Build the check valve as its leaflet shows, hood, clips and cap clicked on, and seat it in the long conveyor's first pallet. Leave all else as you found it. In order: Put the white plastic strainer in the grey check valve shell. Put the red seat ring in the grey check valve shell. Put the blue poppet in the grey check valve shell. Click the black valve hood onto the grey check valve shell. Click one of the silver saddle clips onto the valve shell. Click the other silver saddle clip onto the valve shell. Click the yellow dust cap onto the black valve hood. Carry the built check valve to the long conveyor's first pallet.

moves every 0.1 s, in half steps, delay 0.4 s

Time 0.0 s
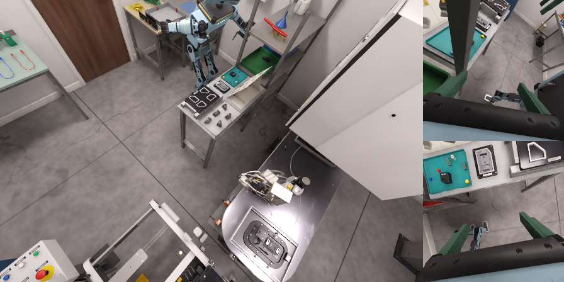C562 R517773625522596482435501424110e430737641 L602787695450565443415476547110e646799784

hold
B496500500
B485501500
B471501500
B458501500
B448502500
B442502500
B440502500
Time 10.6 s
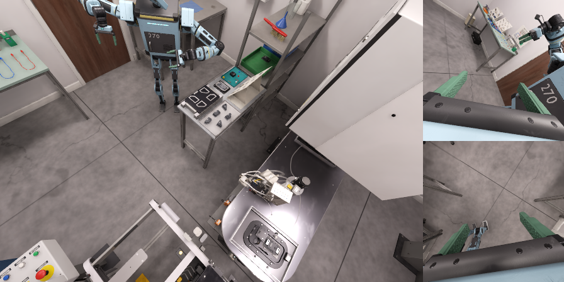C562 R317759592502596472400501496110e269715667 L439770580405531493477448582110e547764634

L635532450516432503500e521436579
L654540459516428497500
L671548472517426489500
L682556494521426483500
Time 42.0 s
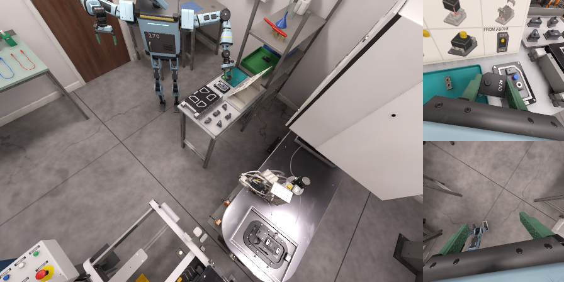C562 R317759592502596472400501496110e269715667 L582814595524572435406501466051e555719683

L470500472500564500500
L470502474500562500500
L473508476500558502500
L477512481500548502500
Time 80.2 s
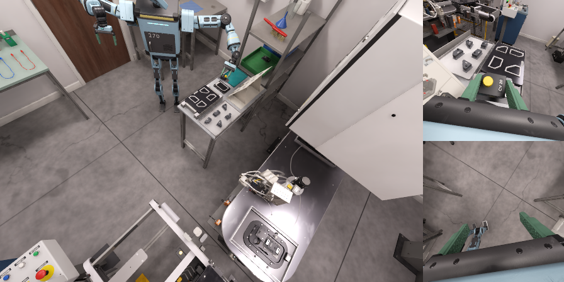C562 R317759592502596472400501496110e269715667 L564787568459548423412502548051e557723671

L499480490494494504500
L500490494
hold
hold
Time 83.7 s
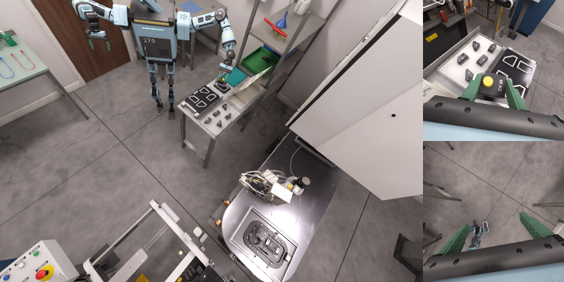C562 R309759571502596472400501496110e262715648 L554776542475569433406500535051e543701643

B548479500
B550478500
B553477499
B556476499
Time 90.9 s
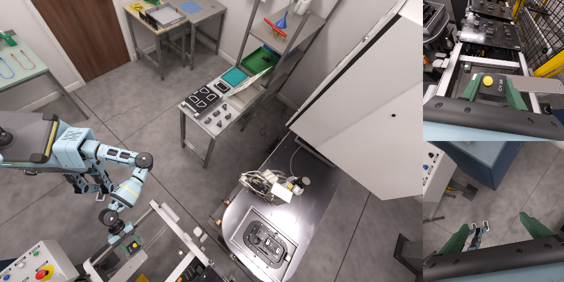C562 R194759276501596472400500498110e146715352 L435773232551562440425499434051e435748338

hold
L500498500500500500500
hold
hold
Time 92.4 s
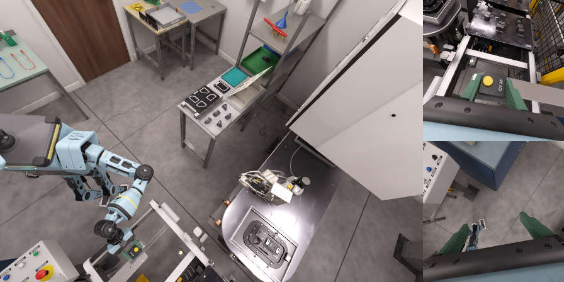C562 R199759271501596472400501498110e151715349 L440773227553570452433500426051e435758323

B531533499
B533535499
B534536499
B536538499
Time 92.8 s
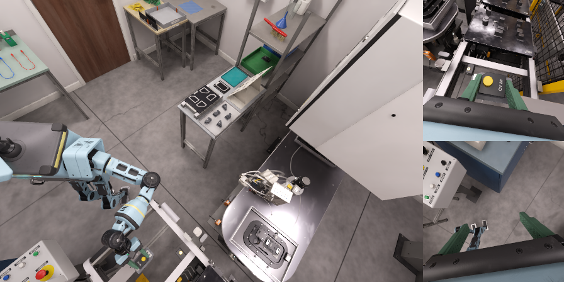C562 R210759261501596472400501498110e162715339 L451773216553570452433500426051e446758313

B536538499
B537538499
B536538499
B536539499
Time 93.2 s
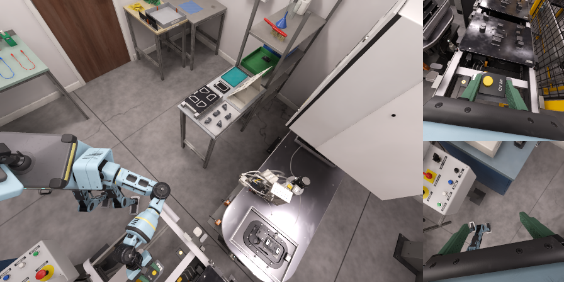C562 R226759248501596472400501498110e177715326 L466773202553570452433500426051e461758299

B535538500
B534536500
B533534499
B531532499
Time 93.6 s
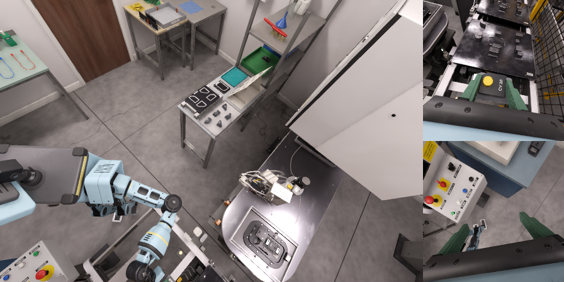C562 R242759232501596472400501499110e194715311 L483773186553570451433500426051e478758283

B528529499
B525527499
B522524499
B519521500
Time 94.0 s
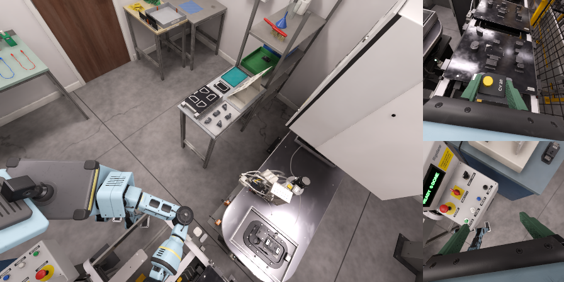C562 R258759218501596472400500499110e210715297 L499774171553570451432500426051e494758269

B516517500
B513513500
B509509500
B505505500
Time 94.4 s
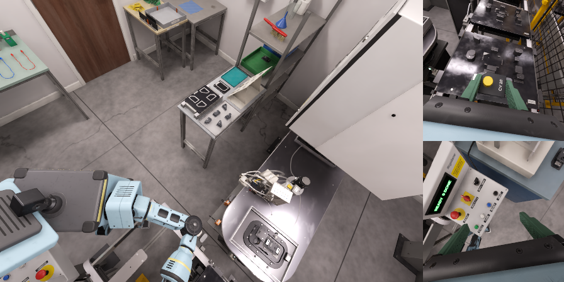C562 R270759208501596472400500499110e222715286 L510774161553570451432500426051e506758257

hold
hold
hold
hold
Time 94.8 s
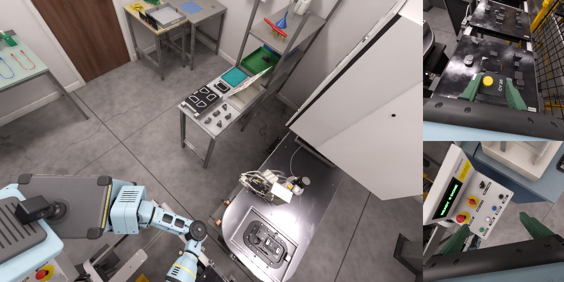C562 R275759203501596472400500499110e228715281 L515774156553570451432500426051e512758252

hold
hold
hold
hold
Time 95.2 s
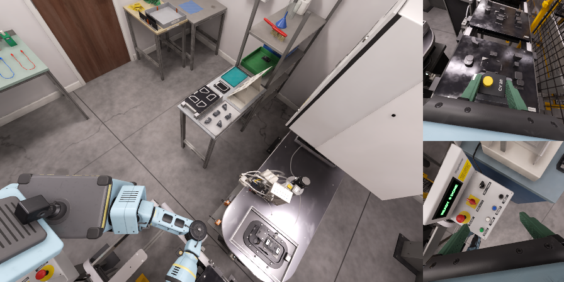C562 R275759203501596472400501499110e229715280 L515773156553570451432500426051e512758251

L515512485
L534526468
L552540455
L561548444
L567552440
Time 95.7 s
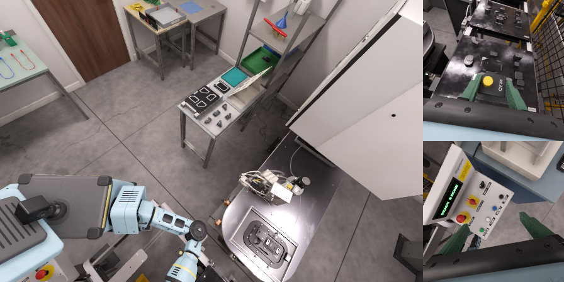C562 R275759203501596472400501499110e229715280 L515773156553570451432500426051e512758251

L565550440
L567550440
L565552442
L551560453
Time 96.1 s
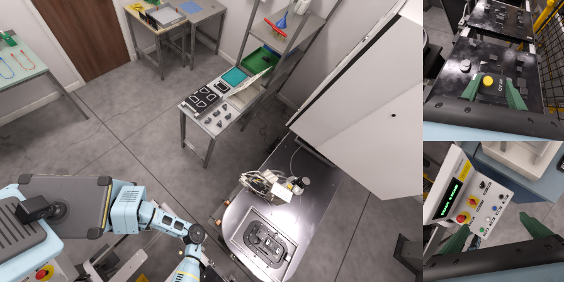C562 R275759203501596472400501499110e229715280 L526781147553570452432500426051e510762247

L534564468
L517564485
L506560496
L502550500
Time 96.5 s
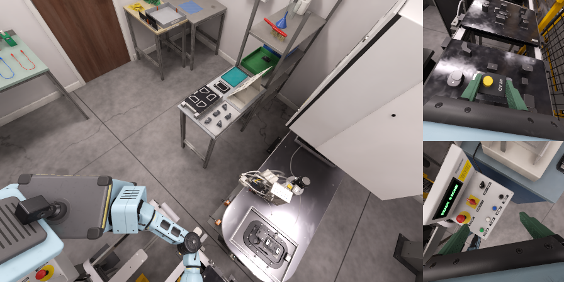C562 R275759203501596472400501499110e229715280 L540793134553570452432500426051e504766236

L498538500
L498528500
L500522500
L500512500
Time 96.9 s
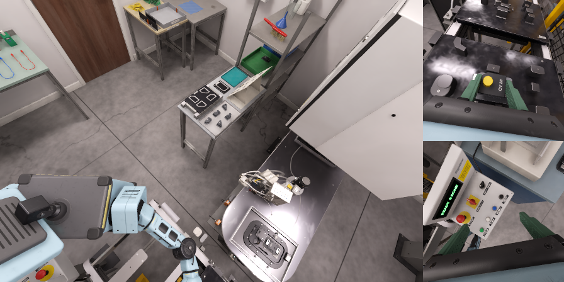C562 R275759203501596472400501499110e229715280 L545806130553570451432500426051e499770232

hold
hold
hold
hold
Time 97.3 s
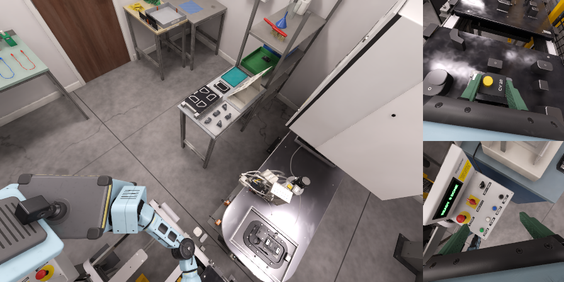C562 R275759203501596472400501499110e229715280 L545813130553570451432500426051e498772231

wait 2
L500504500
L498510500
L498514500
L498512500
L500510500
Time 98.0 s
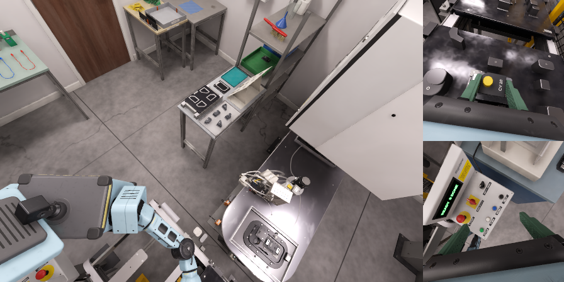C562 R275759203501596472400501499110e229715280 L545814130553570451432500426051e498772231

L500508500
L500506500
hold
hold
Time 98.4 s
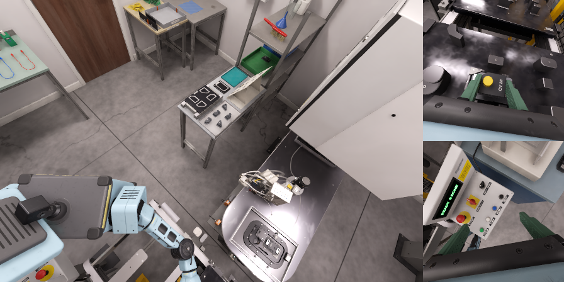C562 R275759203501596472400501499110e229715280 L544816130553570451432500426051e497773231

hold
L500502500500500500512
hold
hold
hold
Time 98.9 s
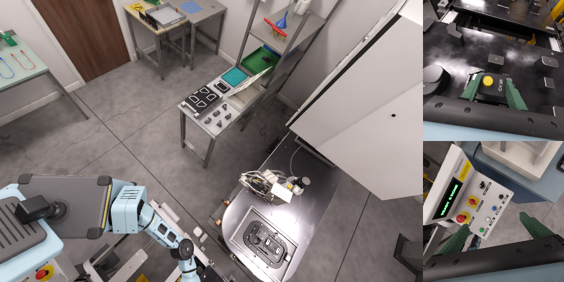C562 R275759203501596472400501499110e229715280 L544817130553569451432500427051e497773231

L500486502
L500464502
L494438506
L483422515
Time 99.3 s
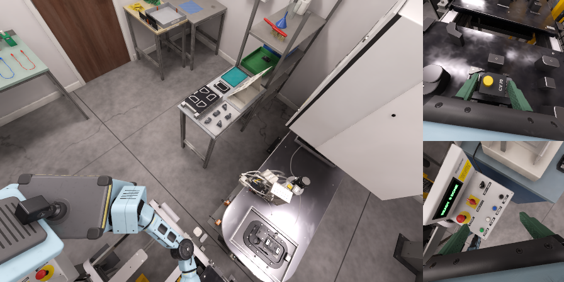C562 R275759203501596472400501499110e229715280 L544817130553569451432501427063e497774231

L472422528500500500527
L458430538
L456444541
L462458534
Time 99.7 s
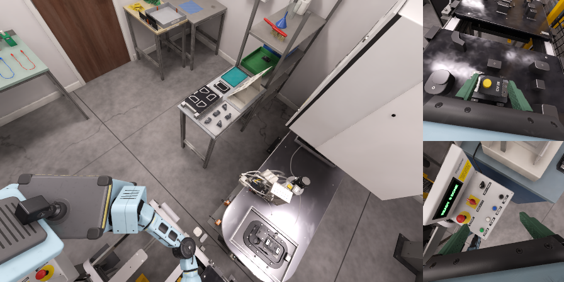C562 R275759203501596472400501499110e229715280 L543808131553569451432500427063e499771233

L471470526
L483480517
L490490509
hold
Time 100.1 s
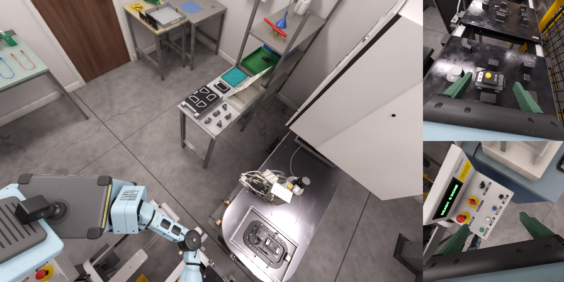C562 R275759203501596472400501499110e229715280 L535794138553569451432500427090e506767241

hold
L500500500
hold
hold
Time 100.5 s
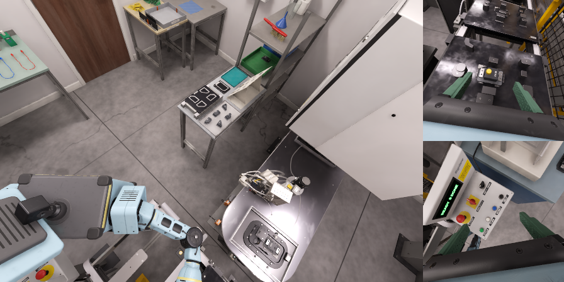C562 R275759203501596472400501499110e229715280 L531790142553569451432500427090e508765244

hold
hold
hold
hold
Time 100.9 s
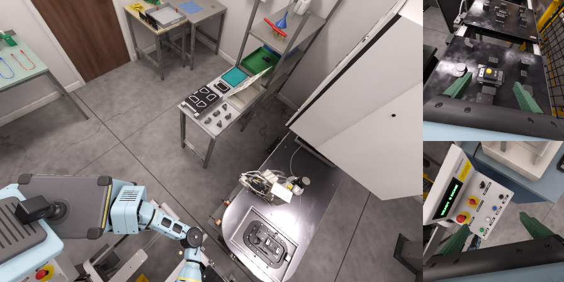C562 R275759203501596472400501499110e229715280 L531790142553569451432500427090e508765244

hold
hold
hold
hold
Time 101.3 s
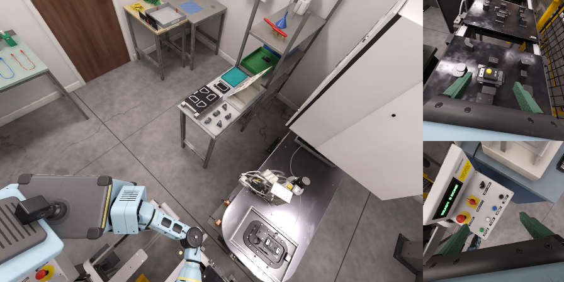C562 R275759203501596472400501499110e229715280 L531790142553569451432500427090e508765244

done
